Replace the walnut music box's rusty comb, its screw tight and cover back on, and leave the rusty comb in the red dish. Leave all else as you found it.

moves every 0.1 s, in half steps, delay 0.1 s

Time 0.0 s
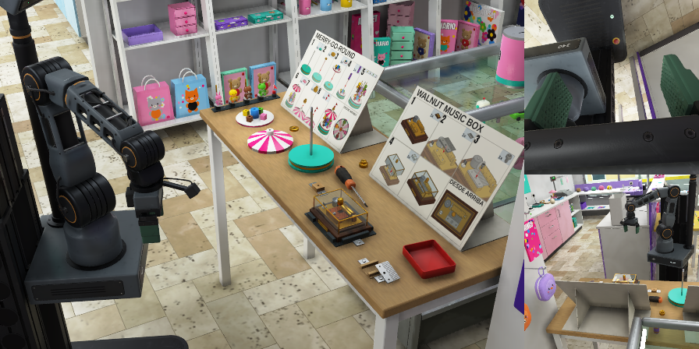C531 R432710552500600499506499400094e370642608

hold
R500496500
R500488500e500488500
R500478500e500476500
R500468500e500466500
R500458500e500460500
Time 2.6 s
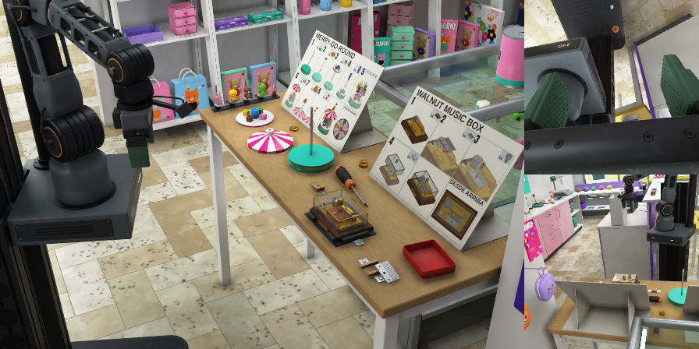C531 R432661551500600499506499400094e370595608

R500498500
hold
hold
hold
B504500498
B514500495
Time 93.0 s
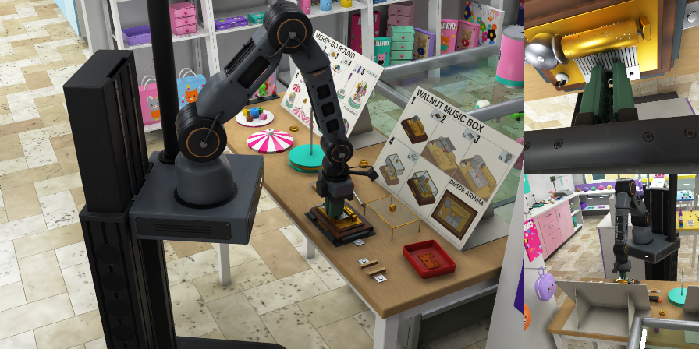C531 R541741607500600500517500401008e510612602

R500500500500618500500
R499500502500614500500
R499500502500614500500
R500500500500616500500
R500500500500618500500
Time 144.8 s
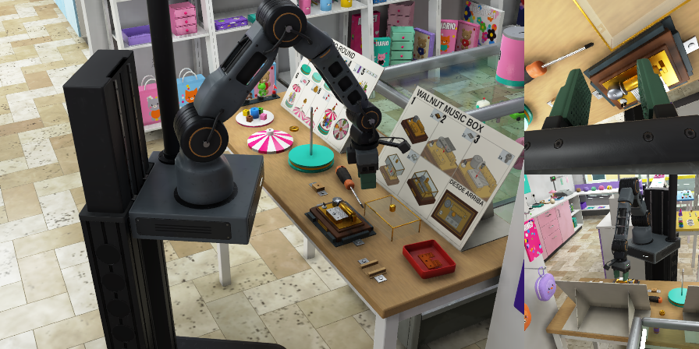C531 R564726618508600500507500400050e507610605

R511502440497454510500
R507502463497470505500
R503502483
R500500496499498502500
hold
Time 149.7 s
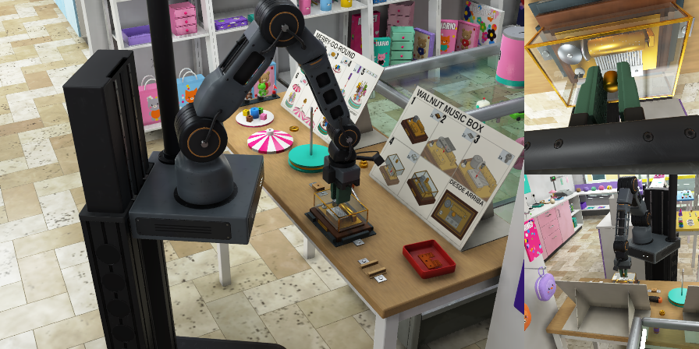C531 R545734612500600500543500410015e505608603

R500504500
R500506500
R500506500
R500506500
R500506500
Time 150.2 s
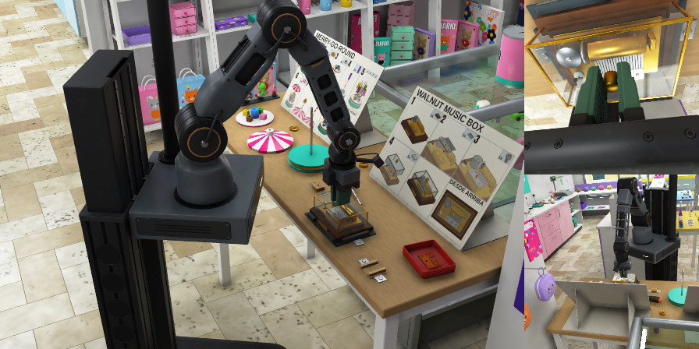C531 R545735612500600500543500409015e507609603

R498508499
R498508499
hold
R500500500
hold
hold
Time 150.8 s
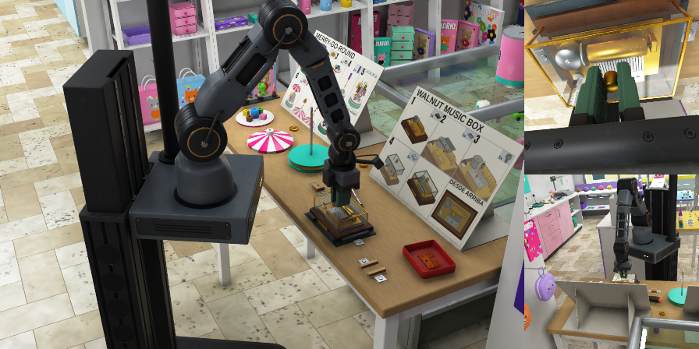C531 R545736612500600500543500410015e507610604

hold
hold
hold
R500500500500500500525
hold
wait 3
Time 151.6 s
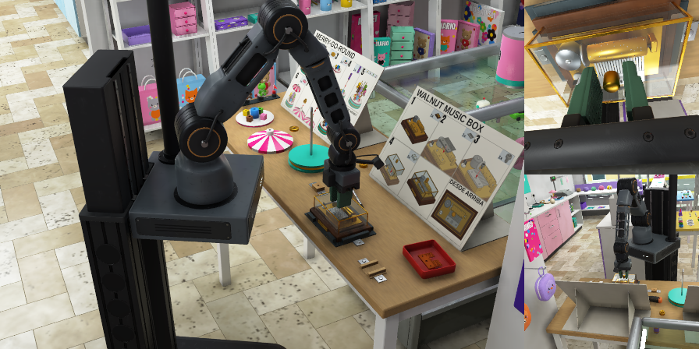C531 R545736612500600500543500410029e507610604

R498500499
hold
R500500500
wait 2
R500476500500500500520
R498452499500500500540
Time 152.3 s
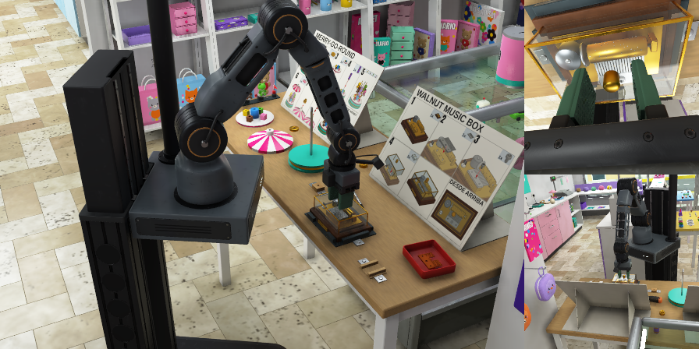C531 R545736612500600500543500410040e507610604

R492434498500500500540
R485426494500500500540
R462424481500500500540
R441426470
R430432466
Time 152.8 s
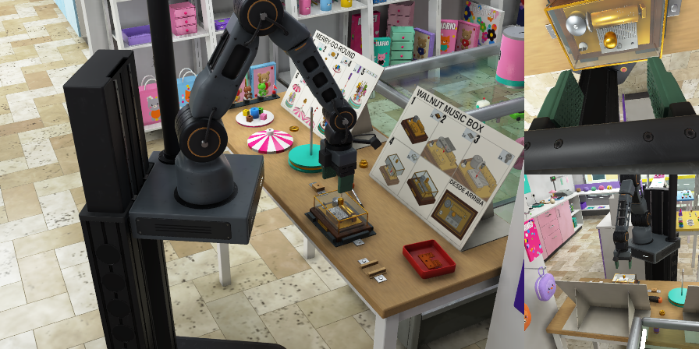C531 R541718610501600500543500410072e491599600

R432442469
R447458475
R464472482
R483486490
hold
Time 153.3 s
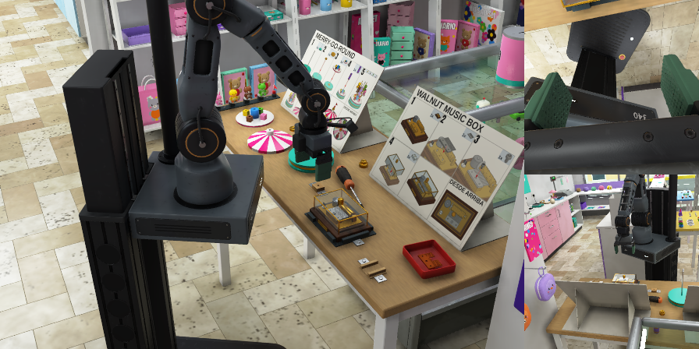C531 R525704603501600500542500409094e467592594

hold
hold
hold
hold
hold
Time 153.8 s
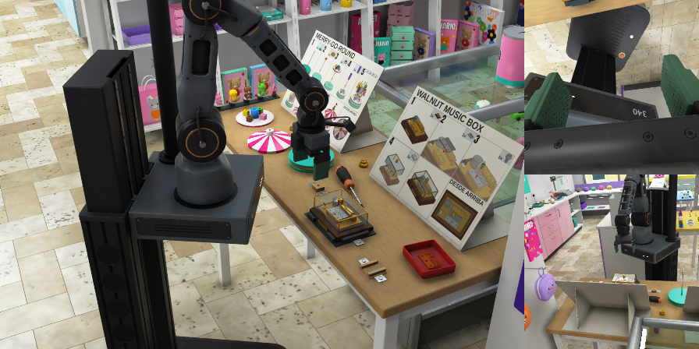C531 R524704602500600500542500409094e466592594

hold
hold
hold
hold
hold
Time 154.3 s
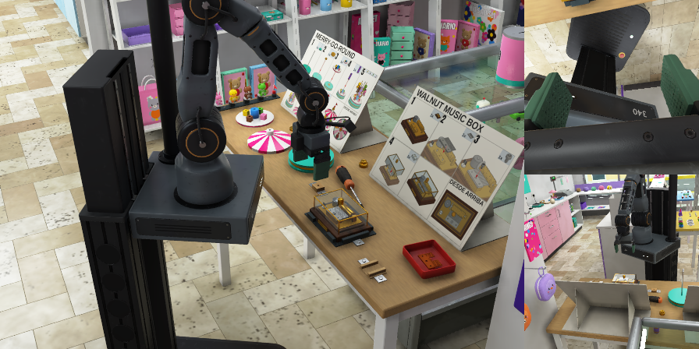C531 R524704602500600500542500409094e466592594

done
